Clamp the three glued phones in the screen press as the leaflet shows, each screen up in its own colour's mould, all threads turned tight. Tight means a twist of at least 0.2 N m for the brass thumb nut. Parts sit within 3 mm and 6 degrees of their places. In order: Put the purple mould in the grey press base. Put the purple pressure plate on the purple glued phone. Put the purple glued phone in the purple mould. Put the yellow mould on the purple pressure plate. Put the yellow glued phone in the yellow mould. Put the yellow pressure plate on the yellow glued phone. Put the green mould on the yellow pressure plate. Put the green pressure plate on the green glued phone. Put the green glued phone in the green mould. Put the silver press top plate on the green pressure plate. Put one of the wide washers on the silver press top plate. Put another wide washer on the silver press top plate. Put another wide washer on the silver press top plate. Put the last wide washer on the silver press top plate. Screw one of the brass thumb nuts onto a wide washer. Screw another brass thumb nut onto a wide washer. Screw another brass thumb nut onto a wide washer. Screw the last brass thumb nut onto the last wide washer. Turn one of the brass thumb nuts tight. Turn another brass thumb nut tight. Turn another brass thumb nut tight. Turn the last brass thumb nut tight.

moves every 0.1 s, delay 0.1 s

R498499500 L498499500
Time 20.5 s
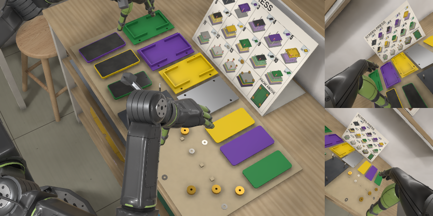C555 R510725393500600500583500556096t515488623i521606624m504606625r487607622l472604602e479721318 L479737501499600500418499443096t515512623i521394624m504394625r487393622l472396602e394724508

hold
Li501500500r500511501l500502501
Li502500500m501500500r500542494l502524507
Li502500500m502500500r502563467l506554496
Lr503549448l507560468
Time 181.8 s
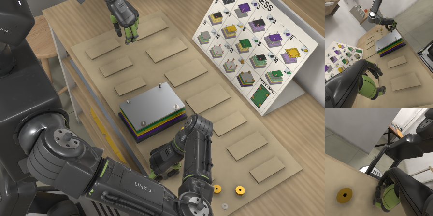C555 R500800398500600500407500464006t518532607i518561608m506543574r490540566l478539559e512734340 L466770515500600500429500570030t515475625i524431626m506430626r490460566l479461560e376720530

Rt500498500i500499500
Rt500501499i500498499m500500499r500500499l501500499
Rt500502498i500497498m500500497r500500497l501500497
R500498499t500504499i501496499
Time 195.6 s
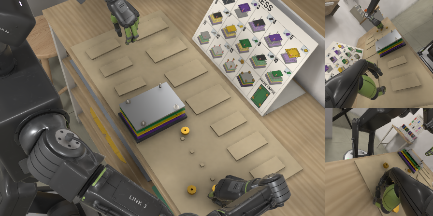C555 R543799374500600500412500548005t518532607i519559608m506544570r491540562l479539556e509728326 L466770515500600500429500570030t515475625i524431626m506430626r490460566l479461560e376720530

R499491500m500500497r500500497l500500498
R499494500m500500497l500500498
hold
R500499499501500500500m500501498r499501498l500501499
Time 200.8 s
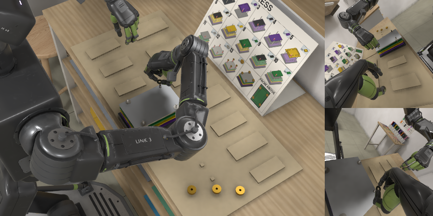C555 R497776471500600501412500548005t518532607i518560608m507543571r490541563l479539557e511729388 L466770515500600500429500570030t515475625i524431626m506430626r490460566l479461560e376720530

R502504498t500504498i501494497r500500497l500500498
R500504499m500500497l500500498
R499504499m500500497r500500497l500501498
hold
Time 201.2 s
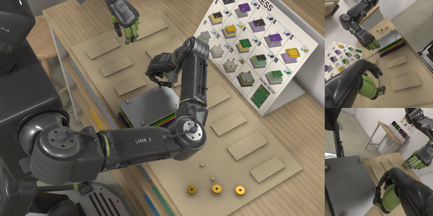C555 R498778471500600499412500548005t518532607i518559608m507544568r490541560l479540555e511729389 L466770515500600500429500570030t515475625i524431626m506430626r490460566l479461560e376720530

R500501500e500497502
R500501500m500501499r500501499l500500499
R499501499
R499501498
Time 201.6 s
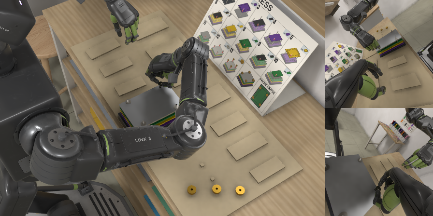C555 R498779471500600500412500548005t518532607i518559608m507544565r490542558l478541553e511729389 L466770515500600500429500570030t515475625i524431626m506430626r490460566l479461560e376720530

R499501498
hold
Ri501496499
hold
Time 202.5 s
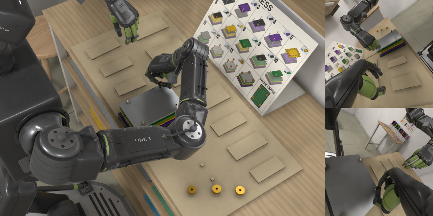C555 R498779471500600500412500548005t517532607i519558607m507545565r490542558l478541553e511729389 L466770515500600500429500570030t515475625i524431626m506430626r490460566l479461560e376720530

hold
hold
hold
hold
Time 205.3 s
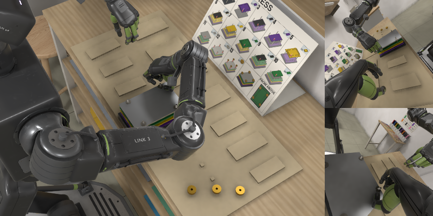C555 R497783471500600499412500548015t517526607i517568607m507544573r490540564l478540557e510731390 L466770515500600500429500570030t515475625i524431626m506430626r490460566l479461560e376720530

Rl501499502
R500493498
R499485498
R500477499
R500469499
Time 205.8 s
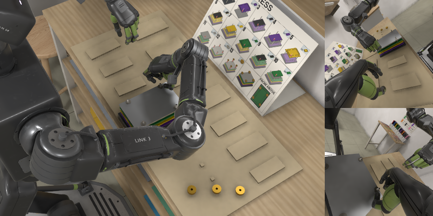C555 R497781471500600500412500548015t517526607i517568607m507544574r490540566l479539560e510730389 L466770515500600500429500570030t515475625i524431626m506430626r490460566l479461560e376720530

R499468498
R499474498
R499484499
R500492499
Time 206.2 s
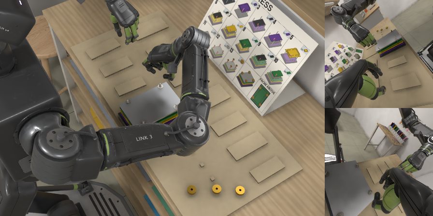C555 R497767471500600500412500548015t517526607i517568607m507544574r490540566l479539560e513725389 L466770515500600500429500570030t515475625i524431626m506430626r490460566l479461560e376720530

hold
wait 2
Rt500499501i500501503m499500501
Rt501494509i499508511m499501512
Rt500481517i501522517m498514535
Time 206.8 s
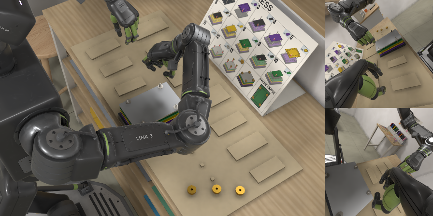C555 R497766472500600500412500548015t517526607i517568608m507544574r490540566l479539560e513724389 L466770515500600500429500570030t515475625i524431626m506430626r490460566l479461560e376720530

Rt499470515i503531513m499537546
Rt498470506i506526504m501557535
Rt498481500i506512499m502545515
Ri504504499m502526501
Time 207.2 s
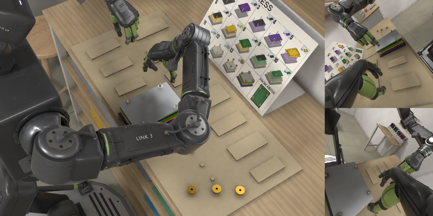C555 R497766472500600500412500548068t517501625i519599626m504568619r490540566l479539560e513724389 L466770515500600500429500570030t515475625i524431626m506430626r490460566l479461560e376720530

hold
Rm500504499
R501500496500503500500t499512501i500488501m500489500
R503502492500510500500t500516501i500488501e505502485
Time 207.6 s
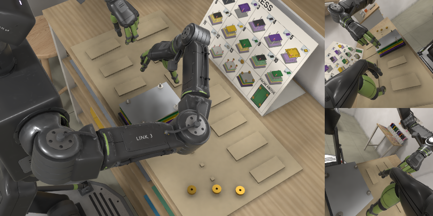C555 R497766472500600500412500548096t515488623i524606624m507606625r490540566l479539560e513724389 L466770515500600500429500570030t515475625i524431626m506430626r490460566l479461560e376720530

R506503487500519500500t500514501i500488500m500488500e509502473
R508505483500526500500t500511500i500490500m500488500
R509506481501530500500t500513500i500489500m500488500
R509506481501531500500t500512500i500489500m500488500
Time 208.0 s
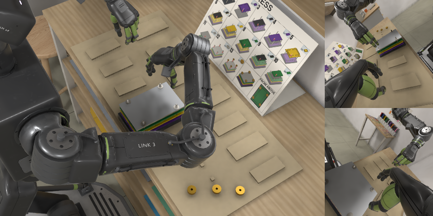C555 R500768467500600499428501570069t515506625i524589626m507590626r490540566l479539560e516725378 L466770515500600500429500570030t515475625i524431626m506430626r490460566l479461560e376720530

R509506481500532500500t500510500i500489500m500488500
R509506481500532501500t500503500i500498500m500497500
R509506481500531501500t501517497i499492499m500492498r500500498l500500498
R510507481500531500500t500502499i500497499m500497499r499500500l500500499
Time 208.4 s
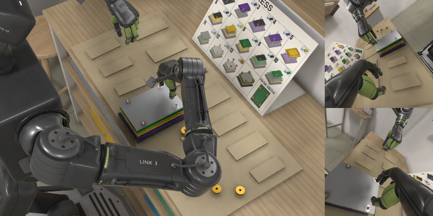C555 R504770460500600500463500593044t515518625i524577626m507576626r490540566l479539560e517727362 L466769515500600500429500570030t515475625i524431626m506430626r490460566l479461560e376720530

R510507481500532500500t501514497i499489498m499490498r500500498l500500499
R509506481500532500500t499494501i500500501m500501501r500500501l500500501
R509506482500532500500
R510507482500531500500i501504501
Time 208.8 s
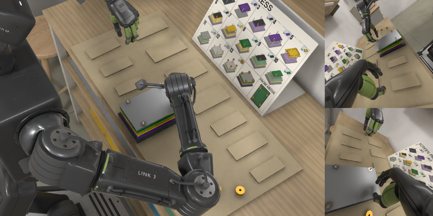C555 R509774451500600500516500599026t516529623i523569625m506569624r490540565l479539559e516730352 L466770515500600500429500570030t515475625i524431626m506430626r490460566l479461560e376720530

R510507481499532500500
R510506481499532500500
R510508482500531500500e494510500
R510511482500531500500e494511502
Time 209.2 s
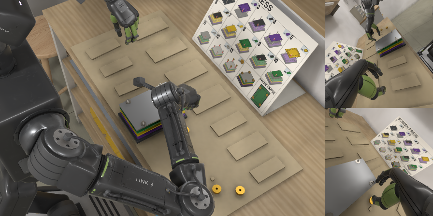C555 R513777443500600500560500580038t515521624i524573626m506573625r490540566l478539559e513736348 L466770515500600500429500570030t515475625i524431626m506430626r490460566l479461560e376720530

R507514485499525500500
R504516491499514500500
R501514496500506500500
R500506498500502500500
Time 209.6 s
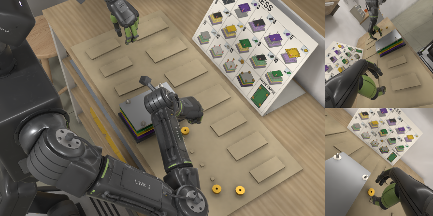C555 R517783437500600500585500553038t515521624i524573626m506573625r490540566l478539559e510741348 L466770515500600500429500570030t515475625i524431626m506430626r490460566l479461560e376720530

hold
hold
hold
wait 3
R500506499
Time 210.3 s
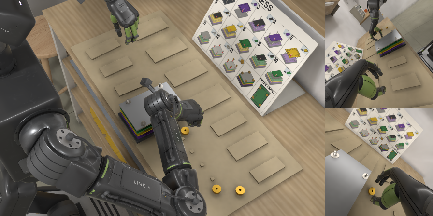C555 R517785437500600500585500552038t515521624i524573626m506573625r490540566l478539559e509741348 L466770515500600500429500570030t515475625i524431626m506430626r490460566l479461560e376720530

R501513499
R501518499
R500519499
R499516499
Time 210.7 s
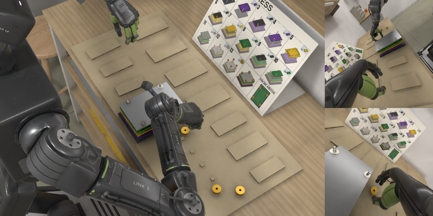C555 R517790437500600500585500552038t515521624i524573626m506573625r490540566l478539559e508743348 L466770515500600500429500570030t515475625i524431626m506430626r490460566l479461560e376720530

R500510499
R500504499
hold
hold
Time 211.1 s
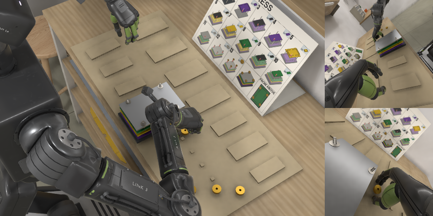C555 R517795437500600500585500552038t515521624i524573626m506573625r490540566l478539559e506745348 L466770515500600500429500570030t515475625i524431626m506430626r490460566l479461560e376720530

hold
Rt500506500i500493500m500494500
Rt500512500i500487500m500488500
Rt500512500m500488500
Rt501510498i499495498m500495498r500500499l500500499
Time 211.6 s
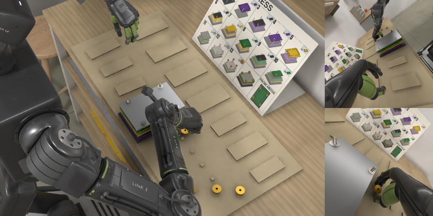C555 R517795437500600500585500552022t515528624i524564626m507565626r490540566l478539559e506745348 L466770515500600500429500570030t515475625i524431626m506430626r490460566l479461560e376720530

Rt503523492i498491496m499491495r500500497l501500498
Rt504534484i497485494m499485492l501500497
R499498499t504533485i497484494m499483492r500500497
R499491499t504533484i497482493m499482491r500500497l501500498
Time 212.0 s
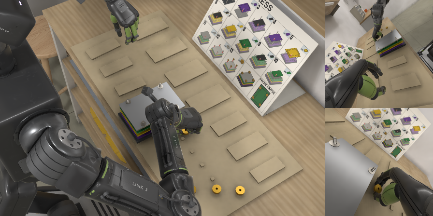C555 R517795437500600500585500552017t516532623i524563625m506565625r490540563l479539557e506745348 L466770515500600500429500570030t515475625i524431626m506430626r490460566l479461560e376720530

R500481499r500500497l501500498e506491501
R500469499t502525489i498485495m500485494r500500497l500500498e509487502
R500459499t500520492i499488496m501488495r500500497l500500498e511485504
R500453498t500519492i499489496m501489495l500500498e511483505
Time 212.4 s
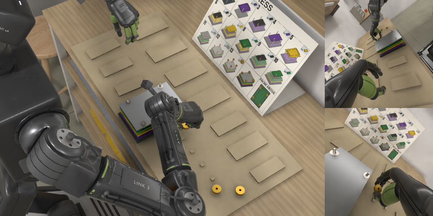C555 R517785437500600500585500552017t516532623i523563625m505565625r490540560l479539554e509742348 L466770515500600500429500570030t515475625i524431626m506430626r490460566l479461560e376720530

R499453498500498500500t500523491i499488496m500488495r500501498l500501498e511482505
R495465499500489500500t502526490i498487496m499486494
R492480498500480500500t503530487i497486495m499484493r499501498l500501499
R490491498500475500500t504532485i497485494m499483492r499501499l500501499
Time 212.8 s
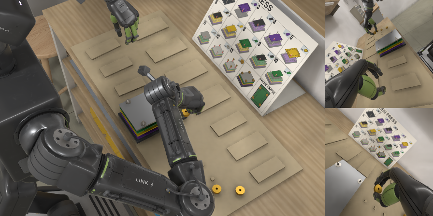C555 R516768437500600500579500561017t514531623i524562625m506565625r490541557l479540552e513735348 L466770515500600500429500570030t515475625i524431626m506430626r490460566l479461560e376720530

R490497498500474500500t503531486
R489499498500473500500r500502499l500501499
R489499498501473500500
R489499498501473500500
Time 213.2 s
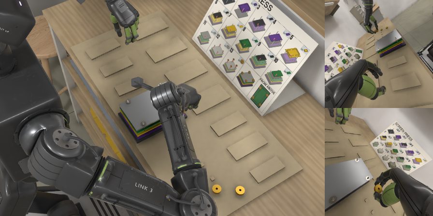C555 R511767437501600499549500587016t513532623i524562625m505565625r490542556l478542551e514731342 L466770515500600500429500570030t515475625i524431626m506430626r490460566l479461560e376720530

R489499498501473500500
R490499498500473501500
R490499498500473501500t505529488m501484493
R490499498501473500500e503491500
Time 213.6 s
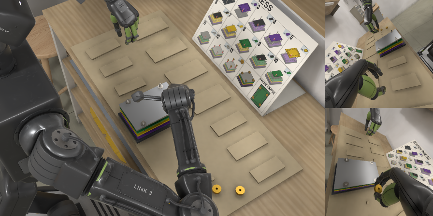C555 R507767436500600500509500600016t513532623i524562625m505565625r490543556l478542551e514727337 L466770515500600500429500570030t515475625i524431626m506430626r490460566l479461560e376720530

R489499498501473500500
R489499498500473500500t505529488i497486495
R489499498500472500500
R490499498500472500500t506528488i497487495m499485493
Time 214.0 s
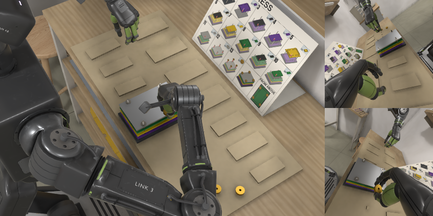C555 R502767436500600500468500595017t513532623i524562625m506565625r490543556l478542551e515724339 L466770515500600500429500570030t515475625i524431626m506430626r490460566l479461560e376720530

R489499499500473500500
R489499499500473500500m500485493
R490499498501473500500
R490499498501473500500
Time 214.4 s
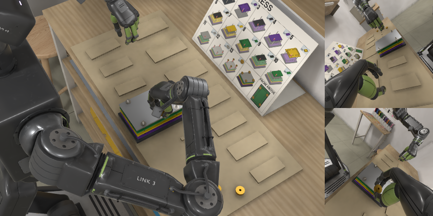C555 R498767436500600500432500574017t514532623i524562625m505564624r490543556l478542551e517725345 L466770515500600500429500570030t515475625i524431626m506430626r490460566l479461560e376720530

R489499498500473500500t504530487i498485494m500485493
R489499498500473499500
R489499498500473499500
R490499498500473500500e502497524
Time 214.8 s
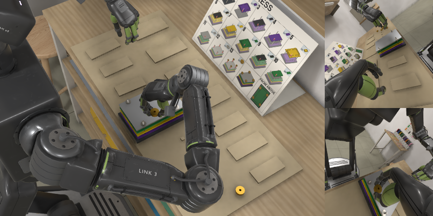C555 R494767435500600500410500544017t514532623i525562624m506564624r490543556l478542551e518726354 L466770515500600500429500570030t515475625i524431626m506430626r490460566l479461560e376720530

R490499498500473500500e502496525
R490499498500474500500
R489499498499473500500t505529488i496486495
R489499498500473500500
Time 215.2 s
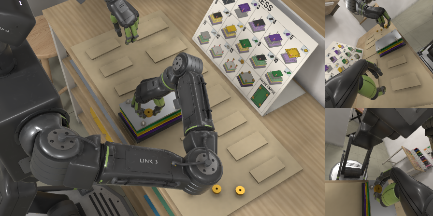C555 R489767435500600500400500499016t513532623i525562624m506564624r490543556l478542551e518725364 L466770515500600500429500570030t515475625i524431626m506430626r490460566l479461560e376720530

R490501498500475500500
R492507498500481500500
R495512498500488500500
R498509498
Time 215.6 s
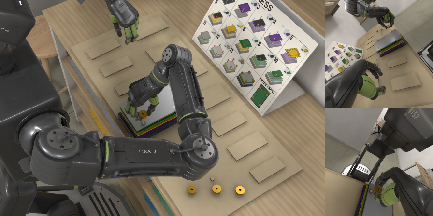C555 R485770435500600500406500466017t514532623i524562625m506565624r490543556l478542551e517726374 L466770515500600500429500570030t515475625i524431626m506430626r490460566l479461560e376720530

R499502498500499499500
hold
hold
R500499499
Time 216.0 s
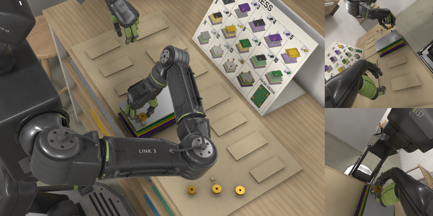C555 R484771435500600500407500464017t514532623i523562625m506565624r490543556l478542551e516727375 L466770515500600500429500570030t515475625i524431626m506430626r490460566l479461560e376720530

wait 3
R501501499
R502502498
R501504498500499501500
R500505499
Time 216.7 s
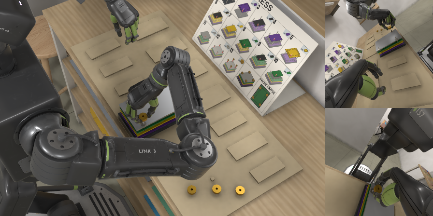C555 R485772435500600500407500464017t514532623i523562625m506565624r490543556l478542551e516727375 L466770515500600500429500570030t515475625i524431626m506430626r490460566l479461560e376720530

R499503499
R498501499
R498501499
R499501499
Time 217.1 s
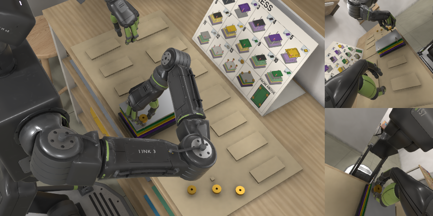C555 R485774435500600500407499463017t514532623i523562625m506565624r490543556l478542551e516728375 L466770515500600500429500570030t515475625i524431626m506430626r490460566l479461560e376720530

R500501499
R500502499
hold
hold
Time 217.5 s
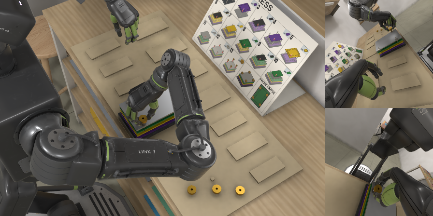C555 R485775435500600500407499463017t514532623i523562625m506565624r490543556l478542551e516728375 L466770515500600500429500570030t515475625i524431626m506430626r490460566l479461560e376720530

hold
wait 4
R500503499
R500506499501505500500
R499505499500525500500e502503478
